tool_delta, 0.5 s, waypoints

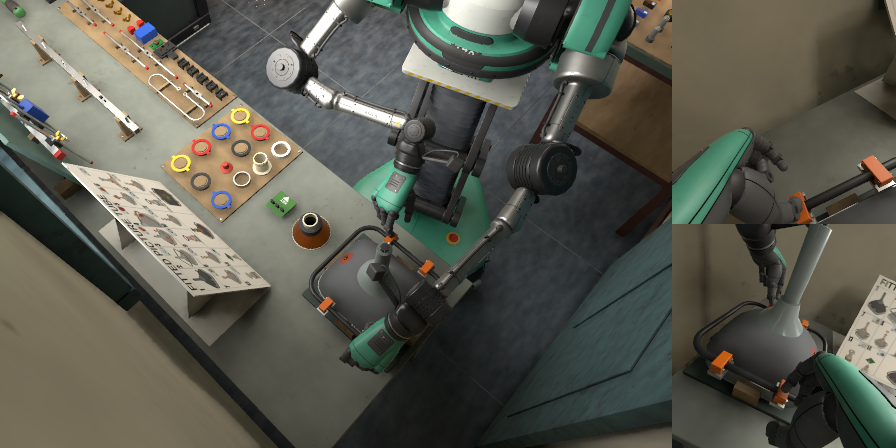R 139 1042 513, 16 96 -23, -68 -6 -73, 23, tips 15 22 124, 15 76 125, 6 43 74, -10 40 66, -21 39 60. L 34 1040 243, -20 96 19, 68 0 73, 21, tips 16 -22 124, 15 -72 125, 6 -43 74, -10 -40 66, -21 -39 60. Base. Camera 1152, 0 90 44, 100 0 0

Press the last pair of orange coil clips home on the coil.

R502504495506498501496t500500500i500493501m500500499r500500500l500500500 L501498497500500500502t500501501i500500500m500500499r500500500l500500500 B500500500
